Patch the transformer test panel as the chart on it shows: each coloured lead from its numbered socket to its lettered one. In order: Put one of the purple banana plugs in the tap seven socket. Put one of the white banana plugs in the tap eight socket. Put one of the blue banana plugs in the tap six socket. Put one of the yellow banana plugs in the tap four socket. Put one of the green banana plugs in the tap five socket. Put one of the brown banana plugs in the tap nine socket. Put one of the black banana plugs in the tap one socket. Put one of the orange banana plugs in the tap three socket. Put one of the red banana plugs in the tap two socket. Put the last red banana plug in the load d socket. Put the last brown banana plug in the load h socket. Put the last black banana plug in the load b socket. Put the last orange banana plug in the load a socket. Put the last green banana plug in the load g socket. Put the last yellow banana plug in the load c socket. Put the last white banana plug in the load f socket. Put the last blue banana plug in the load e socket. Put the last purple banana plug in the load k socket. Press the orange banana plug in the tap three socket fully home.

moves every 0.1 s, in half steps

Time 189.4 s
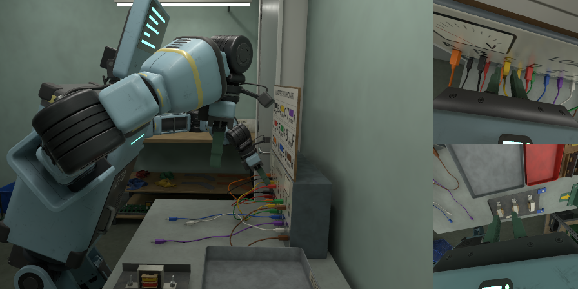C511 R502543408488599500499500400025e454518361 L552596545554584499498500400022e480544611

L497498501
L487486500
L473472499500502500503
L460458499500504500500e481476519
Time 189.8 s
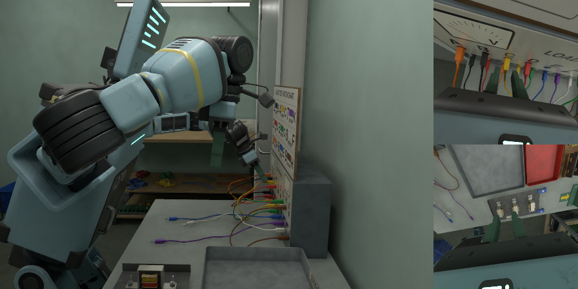C511 R502543408488599500499500400025e454518361 L548592546553584498497500400025e479543612

L450454498500512500500e475474523
L435464485500540500500e460484537
L423484472502572501500e449498546
L418490467502590501500e444500547
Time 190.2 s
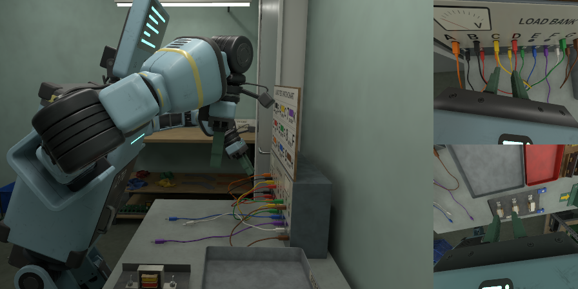C511 R502543408488599500499500400025e454517361 L534586542549585480461501408025e471540620

L415494465501596503500
L415494464501596503500
L415496464502598501500
L416496462500598500500
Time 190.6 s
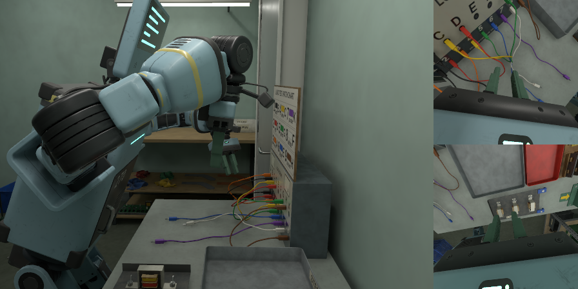C511 R502543408488599500499500400025e454517361 L515584534523586454410501456025e463541626

L418498462500598500500
L421508465502598501500e525506483
L425520467502598501500e539508473
L430536469502598501500e547518465
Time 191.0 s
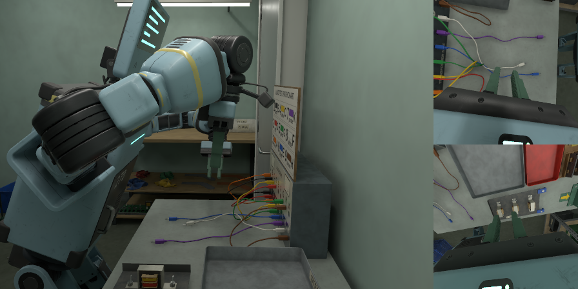C511 R502543408488599500499500400025e454517361 L499587527487586451403500526025e467543623

L437552473502598501500e555530455
L443562475503598499500e561532444
L443570475501594498500e561536438
L447574476501582498500e552538439
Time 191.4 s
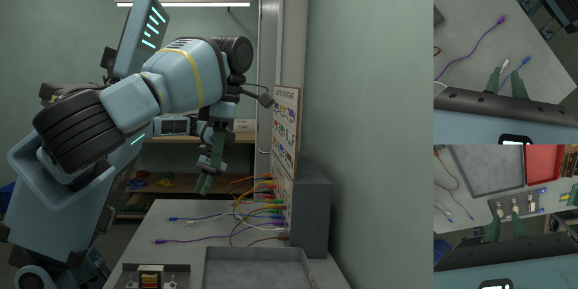C511 R502543408488599500499500400025e454518361 L486601522459586471443500582025e479549612

L454574481501564498500e539538445
L468564487500538500500e522532465
L482550492500514500500
L493526496
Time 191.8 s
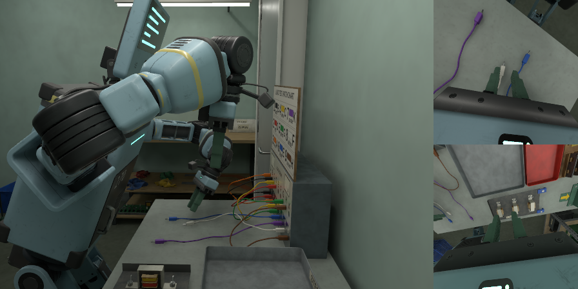C511 R502543408488599500499500400025e454518361 L480613519453587482464500593025e484557603

L498508499
hold
hold
hold
L504520495500504500500
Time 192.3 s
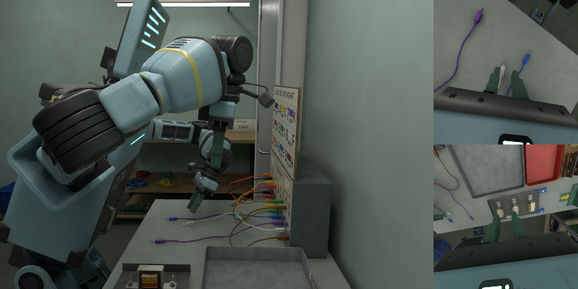C511 R502543408488599500499500400025e454518361 L480614519453587482464500593025e484557603

L507540492500508500500
L505548491500508500500
L502544494
L499532497
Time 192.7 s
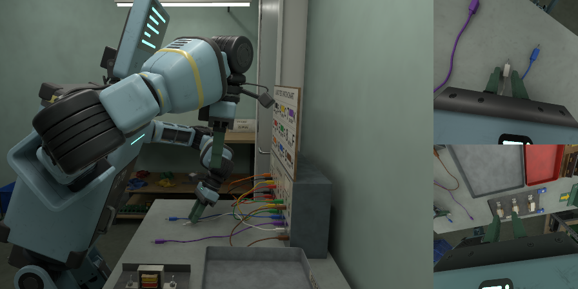C511 R502543408488599500499500400025e454518361 L481624518452587484468500595025e485562600

L498520499500500500475
L500508500
L500504500
hold
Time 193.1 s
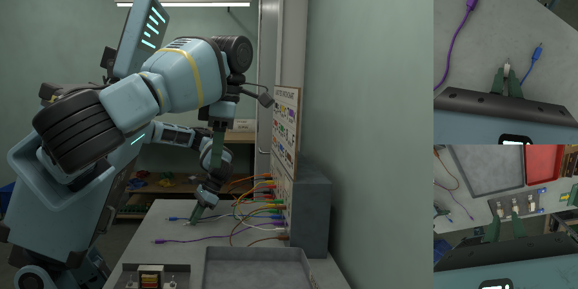C511 R502543408488599500499500400025e454518361 L480625518452587484469500595011e485564600

hold
L500478500
L502450501500498500500e501470509
L508418501498486499500e498452518
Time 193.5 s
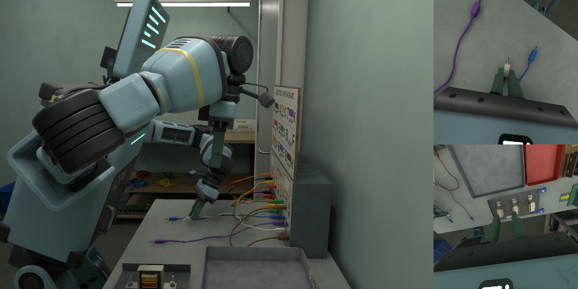C511 R502543408488599500499500400025e454517361 L481618518453587483467500594011e485561600

L515398499500468500500e491446528
L528404497500440500500e477452543
L544418494499414502500e466458552
L551430494497402503500e460464552
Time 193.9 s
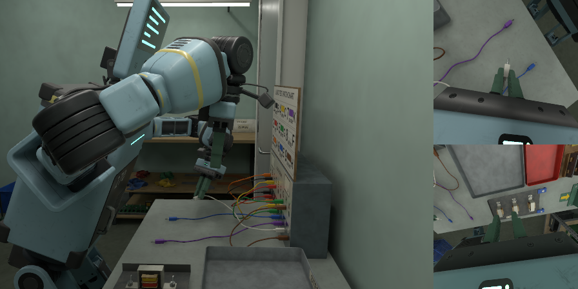C511 R502543408488599500499500400025e454518361 L488599517467587463425500567011e481550609

L551432492497400501500e463460542
L551438492499404502500e471460530
L551444492499406502500e481462519
L556458491499410502500e491464508
